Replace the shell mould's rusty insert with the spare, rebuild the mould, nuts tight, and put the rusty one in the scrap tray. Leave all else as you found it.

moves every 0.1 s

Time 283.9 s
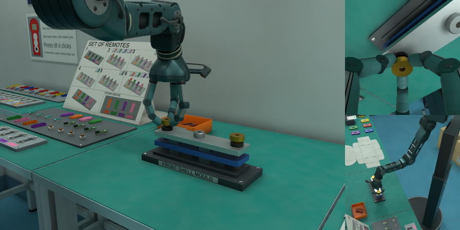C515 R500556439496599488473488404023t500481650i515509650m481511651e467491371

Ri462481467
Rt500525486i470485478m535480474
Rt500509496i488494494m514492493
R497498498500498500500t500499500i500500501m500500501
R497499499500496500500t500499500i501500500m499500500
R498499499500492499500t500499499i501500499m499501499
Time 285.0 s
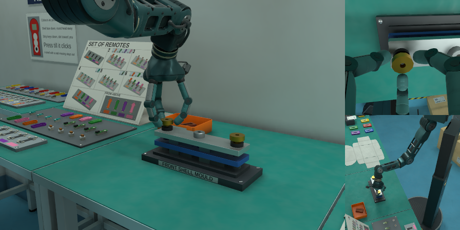C515 R499555438506599488546487412040t500471652i524514652m476514652e470489373

R500500500500447500500t500499501i502501501
R500499500500447500500m499501500
R500500500501447500500
R500500499501447500500
R500499499500447500500
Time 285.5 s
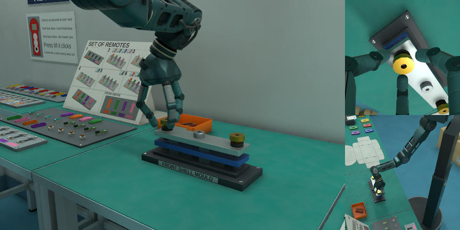C515 R499556438513599499599487489043t500470653i526515653m474515652e476483381

R501499500500448500500
R501500500500448500500
R500500500500447499500
R500500500500447499500
R500500500500447500500
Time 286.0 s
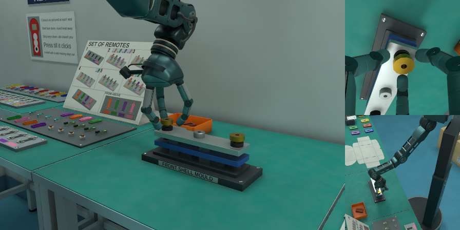C515 R500556438509599511564486576043t500470653i526515653m474515652e477477389

R500500500500447500500
R500499500500447500500
R500499500500448499500
R500500500500448499500
R500501500500447500500
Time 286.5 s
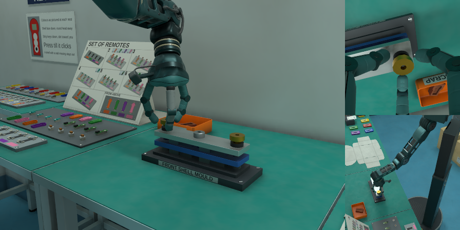C515 R500556439496599513473486595043t500470653i526515653m474515652e472479389

R501500500500447500500
R500500500500447499500
R500500500500447499500
R500500500500451499500
R500500499500469500500
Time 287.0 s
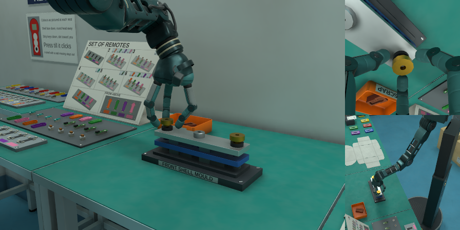C515 R500556439488599505409487540043t500470653i526515653m474515652e467486381

hold
R500500500
hold
hold
hold
R500500500500501500500t500506500i495497500m504498500
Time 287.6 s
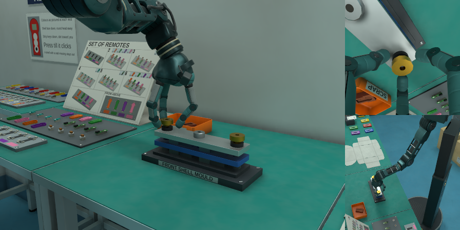C515 R500556438487599503404486523043t500470653i526515653m474515652e466487380

R500500500500502500500
R500500500500503500500t500506500i495497500m504498500
R500500500500503500500t500504500i495497500m504498500
R500499500500504500500t500503500m504498500
R500499500500508500500t500507497i492495496m507496497
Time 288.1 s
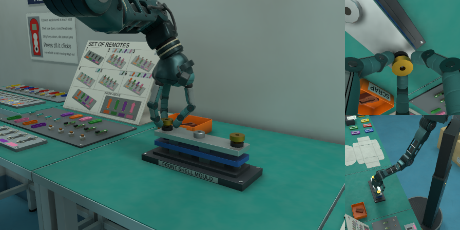C515 R500556438487599504405487528029t500477653i519511653m479512653e466486380

R499500500500524500500t500519490i478487486m522487487
R499500499500542500500t500520490i477487486m523486486
R499499500500551500500t500516492i481489489m520488488
R499499500500553500500t500519490i478488486m524486485
R500499500500553500500t500521489i476486484m527484482
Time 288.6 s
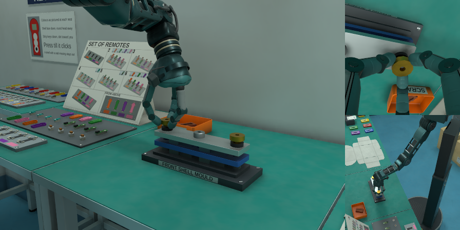C515 R499556438493599512447486584024t500480651i516509651m481511651e470481387

R500499500500552501500t500523487i473484481m530483479
R500498500500552501500t500523487i472484480
R501499500500553501500
R501499500500553501500t500523487m531482478
R501498500500553500500
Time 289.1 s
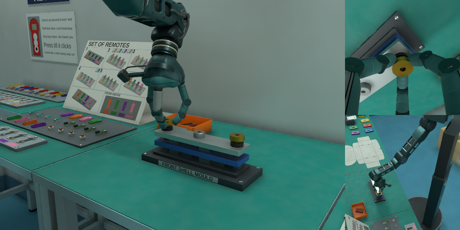C515 R499556439505599512539487591023t500481651i516509651m481511651e475476391

R501498499500553500500t500524486i471484479
R501499499500553500500
R501499499500553501500
R501498498501553501500i471484479m532482477
R501498498501554500500
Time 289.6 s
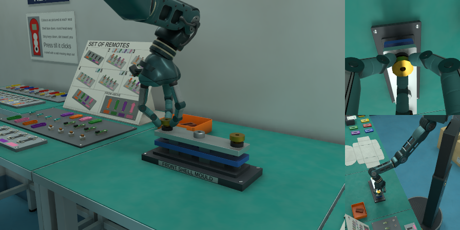C515 R499556439512599503595487529023t500481651i516509651m481511651e477480385

R501499498500554500500
R501499497500553500500
R501498497501553500500
R500499497501553500500
R500499497500553500500
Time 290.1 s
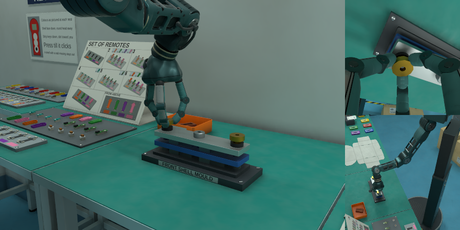C515 R500556440509599491571487430023t500481651i516509651m481511651e473487376

R500498497500553500500
R500499497500554499500
R499499497500554499500
R499498497500549499500
R498498498501531500500t500525486i470484479m532481476
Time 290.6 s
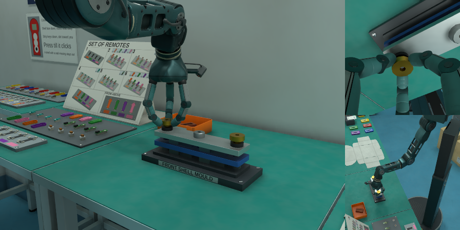C515 R500556439497599487484487402023t500481651i516509651m481511651e468491371

R498498498i470484479
R498498498500502499500i470484479
Ri470484479
Ri471485479
Rt500519491i477488486m525485484
